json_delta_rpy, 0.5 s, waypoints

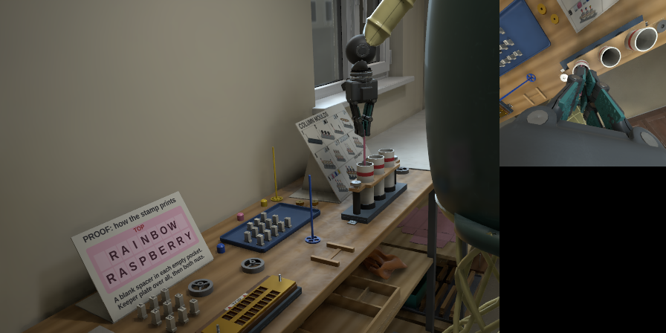R 641 -311 260, 0 0 -100, -49 -87 0, 5. Camera -252 756 558, 78 -56 -27, -60 -79 -8

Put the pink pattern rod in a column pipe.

{"arm": {"position": {"x": -0.5, "y": -1.0, "z": -59.4}, "rotation": {"roll": 0.1, "pitch": -0.2, "yaw": 0.0}, "grip": 0.00}}
